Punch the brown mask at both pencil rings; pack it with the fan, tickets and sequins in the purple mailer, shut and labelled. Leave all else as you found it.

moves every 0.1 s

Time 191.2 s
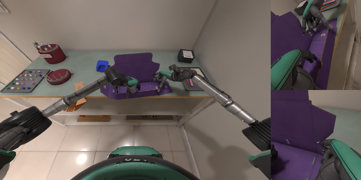C552 R535617357440579485484507598092t515474617i521617619m506543575r490540566l478540558e604576264 L496616337498600498433497426088t515504625i524402625m507401625r490459566l479461559e410578274 E500546

Rt498501500 L493461501501503498500t500490500i500511500m500511500
Ri501496501 L477459503503510495500i500504500m500505500
L459470504504517491500t500499499i500504500m500505500
L446481504505521487500t500499499
Ri500498501 L442486505506522486500t500495500i500503500m500504500
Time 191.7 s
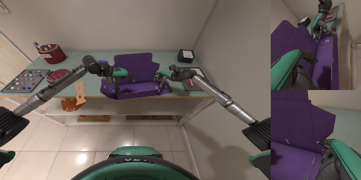C552 R535617357440579485484507598093t515471615i522615619m506543575r490540566l478540558e604576264 L481599338510599503419510442069t515496624i524412626m506412626r490459566l479461559e396569267 E500546

L441489507507523486500t500499500i500501500m500501500
Ri499497502 L441490508507523486500t500499500
Rt498504502 L441491508506522486500t500501500
L441494507506521487500
L442502505505517490500
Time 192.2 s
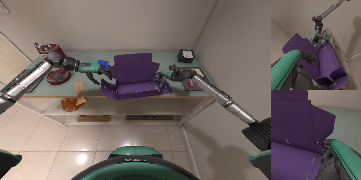C552 R534617357440579485484507598094t514471615i522616619m506543575r490540566l478540558e604576264 L455594341534594506409534477066t515494624i524413626m506413626r490459566l479461559e388566258 E500546

L444511504503511494500
L452525502501505497500
L464539501e505505504
L480551501e509510505
L494554501e513514507
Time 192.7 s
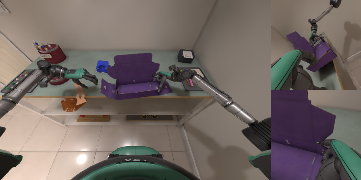C552 R535617358440579485484507598093t514471615i521616619m506543575r490540566l478540558e604576264 L431608343543590505410543491066t515494624i524413626m506413626r490459566l479461559e390568260 E500546

Ri500497501 L501540500
L501517499
hold
hold
Ri499497501
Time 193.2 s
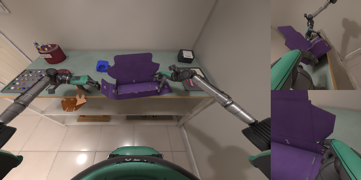C552 R535617357440579485484507598093t514471615i521615619m506543575r490540566l478540558e604576264 L431618343542591505410542491066t515494625i524413626m506413626r490459566l479461559e393572261 E500546

Rt499504502
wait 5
L510498501
L520496501500499500500
L530497501
L534498502
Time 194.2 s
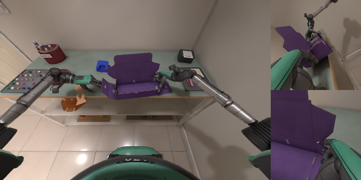C552 R534617357440579484484507598093t514471615i521615619m506543575r490540566l478540558e604576264 L438617343542591505410542490066t515494625i524413626m506413626r490459566l479461559e393573260 E500546

L534497503
L531495504
L528492504500500501500
L527491504499500502500
L526488504499500503500e502496508
